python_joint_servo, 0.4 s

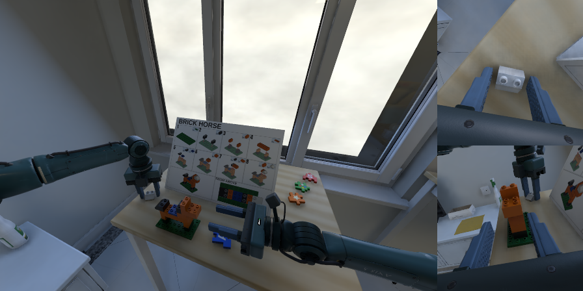R joints 50 52 -80 127 -124 1 3, 368 19 99, 28 96 -8, 96 -28 -1, 46. L joints 88 49 -96 87 89 -83 -129, 515 286 17, 0 1 -100, 24 -97 -1, 46. Torso joints 235. Base. Camera 120 4 450, 88 4 -48, 4 -100 0
right.servo_j([0.879, 0.914, -1.397, 2.225, -2.172, 0.025, 0.054])
right.gripper.move(0.046)
left.servo_j([1.544, 0.858, -1.672, 1.511, 1.559, -1.454, -2.249])
left.gripper.move(0.046)
torso.move(0.235)
base.move(0.000, 0.000, 0.000)

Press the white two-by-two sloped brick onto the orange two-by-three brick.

left.servo_j([1.541, 0.859, -1.673, 1.511, 1.556, -1.452, -2.249])
left.gripper.move(0.006)
